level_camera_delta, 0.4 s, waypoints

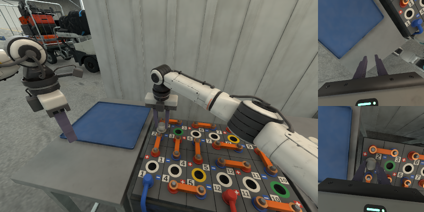R 13 413 470, 2 99 10, 98 0 -18, 36. L -296 313 305, 0 100 0, 73 0 -68, 30. Base. Camera 464, 0 54 84, 100 0 0

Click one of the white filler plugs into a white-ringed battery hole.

R500524500500500500464 L501500500500500500500 B500500500
